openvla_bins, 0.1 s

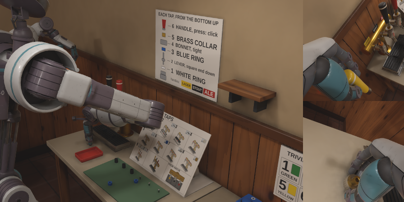R -354 224 1951, 1 95 32, -25 -31 92, 36, tips 22 29 154, 34 86 155, 9 85 154. L -507 -236 2072, 0 93 37, -100 1 -4, 19, tips 22 -34 153, 35 -75 154, 9 -74 154. Camera 947, 0 -93 -37

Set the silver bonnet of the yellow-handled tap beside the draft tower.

128 128 128 128 128 128 96 128 128 128 128 128 128 128 128 128 128 128 128 128 128 128 10 128 128 128 128 128 128 128 128 128
